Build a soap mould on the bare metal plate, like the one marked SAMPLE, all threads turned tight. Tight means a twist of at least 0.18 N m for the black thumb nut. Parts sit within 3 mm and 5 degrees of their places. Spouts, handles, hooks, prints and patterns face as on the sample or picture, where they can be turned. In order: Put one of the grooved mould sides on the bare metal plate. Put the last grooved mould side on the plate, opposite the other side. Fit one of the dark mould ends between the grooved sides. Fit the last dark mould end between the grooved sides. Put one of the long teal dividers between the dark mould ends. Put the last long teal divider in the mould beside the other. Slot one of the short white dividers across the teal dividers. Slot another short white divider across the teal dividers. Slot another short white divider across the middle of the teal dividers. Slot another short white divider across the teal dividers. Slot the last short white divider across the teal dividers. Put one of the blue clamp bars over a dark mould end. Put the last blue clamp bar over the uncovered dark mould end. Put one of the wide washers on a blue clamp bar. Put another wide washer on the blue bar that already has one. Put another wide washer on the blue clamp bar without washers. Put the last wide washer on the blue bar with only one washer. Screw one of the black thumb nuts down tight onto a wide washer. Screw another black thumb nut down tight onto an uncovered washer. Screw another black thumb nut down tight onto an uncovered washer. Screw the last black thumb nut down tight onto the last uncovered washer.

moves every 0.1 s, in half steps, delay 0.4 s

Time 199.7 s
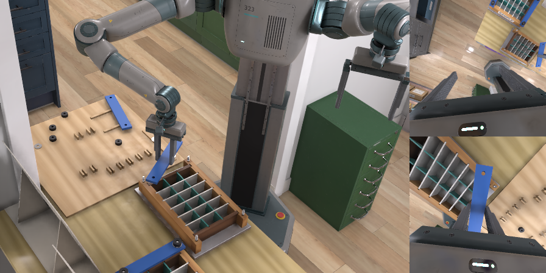C541 R490837605500600500407500538041e422745656 L621722542500600500404500529128e685668598

R613504362497538501500
R613506362497540501500
R611508365497538501500
R600512377499536502500e653516421
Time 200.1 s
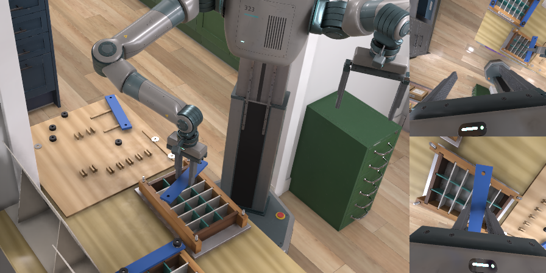C541 R506838586500600501416500554041e439749634 L621722542500600500404500529128e685668598

R585516394499530502500e642512436
R560520424497520501500
R537522452
R514516476495504497500
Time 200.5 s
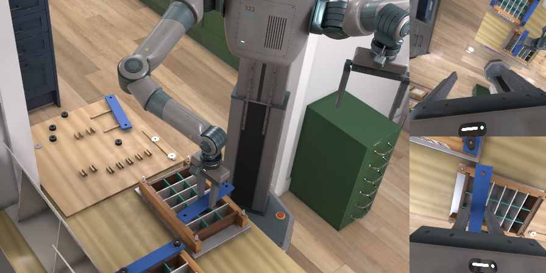C541 R527839561500600501431499573041e462753618 L621722542500600500404500529128e685668598

hold
hold
hold
hold
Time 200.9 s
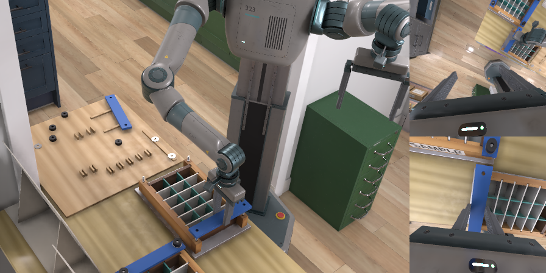C541 R537843548500600501440499580041e480755610 L622722542500600500404500529128e685668598

R501498503
R501498503501500503500
hold
R498498503
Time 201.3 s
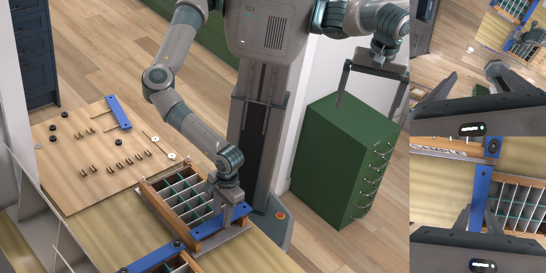C541 R537844547501600500440501580041e481756610 L621722542500600500404500529128e685668598

R497500505502500501500
R500502504
R500504504500500500500
R501506503498500499500
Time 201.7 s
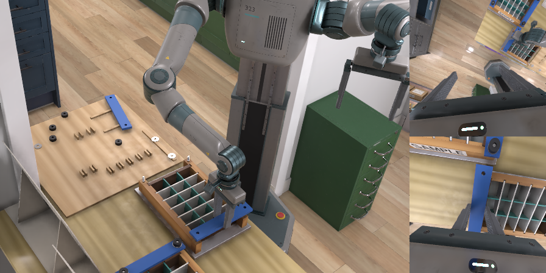C541 R537844547500600500440500580041e482756609 L621722542500600500404500529128e685668598

R499506502
R499506502
R498506503
hold
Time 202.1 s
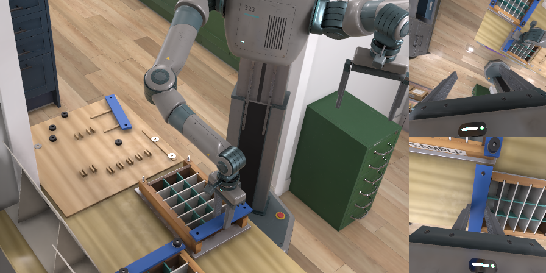C541 R537845547499600501440499580041e483756609 L621722542500600500404500529128e685668598

hold
R498500503
R498496503
R498490503
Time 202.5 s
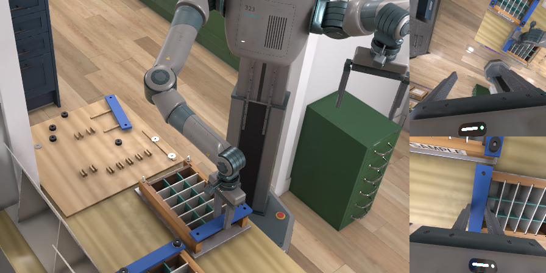C541 R537845547500600500440500580041e483757610 L621722542500600500404500529128e685668598

R498488503
R498486503
hold
hold
hold
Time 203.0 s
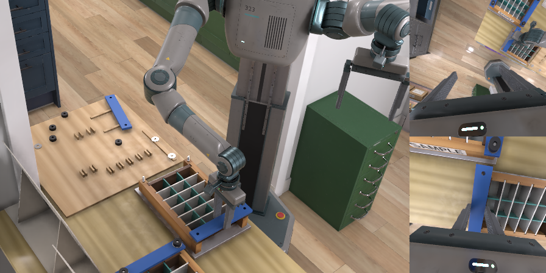C541 R537845547500600500440500580041e482757610 L621722542500600500404500529128e685668598

hold
hold
hold
hold
R497498505
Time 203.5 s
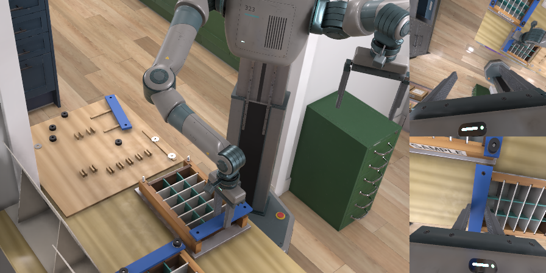C541 R537844547500600500440500580041e482756610 L621722542500600500404500529128e685668598

hold
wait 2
R498496503
hold
hold
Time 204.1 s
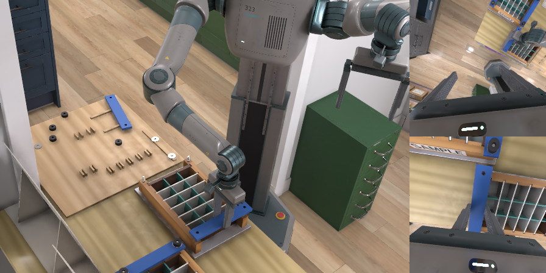C541 R537844548500600500440500580041e482756610 L621722542500600500404500529128e685668598

R498498503503500499500
R498500503
R498502503
R498504503499500497500
R498506503
R498506503
R499506502498500499500
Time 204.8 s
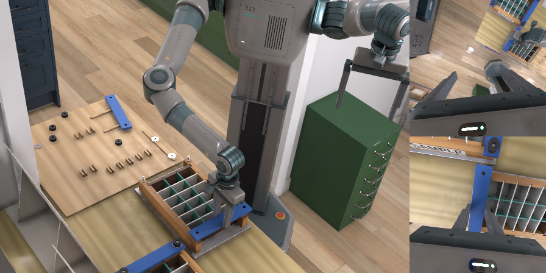C541 R537844548500600501440499580041e482756610 L621722542500600500404500529128e685668598

R499506502
hold
hold
hold
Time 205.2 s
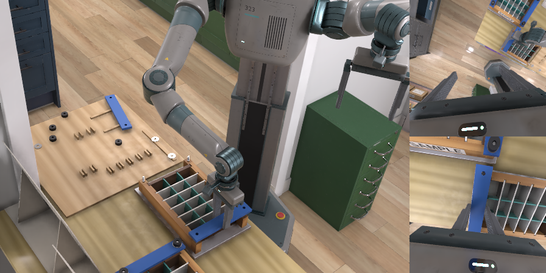C541 R537845548501600501440500580041e482757610 L621722542500600500404500529128e685668598

hold
R498506503
R498514503
R498520503
R498520503
R500516504
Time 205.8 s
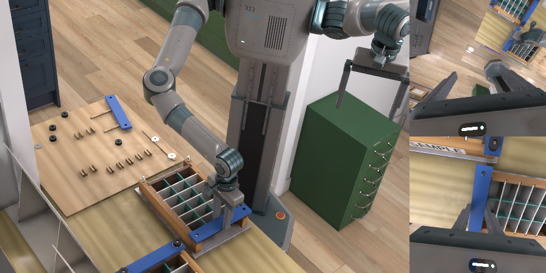C541 R537847548501600500440500580041e482758610 L621722542500600500404500529128e685668598

R501512503
R499506502
hold
hold
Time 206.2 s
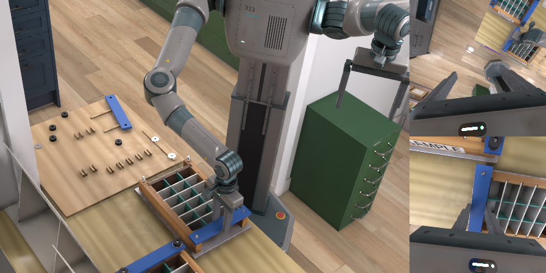C541 R537849548501600501440500580041e483760611 L621722542500600500404500529128e685668598

hold
R499498502500500500500
hold
hold
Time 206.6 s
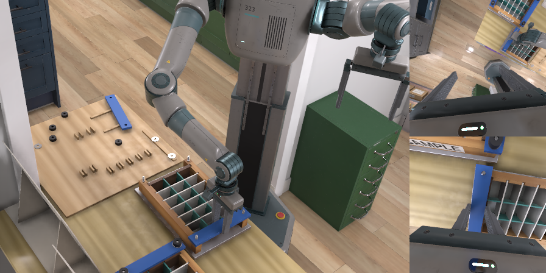C541 R537851548500600500440501580041e483760611 L621722542500600500404500529128e685668598

hold
R498498503500500500510
R498498503500500500509
hold
R500484504501500498500
R498466508501500498506
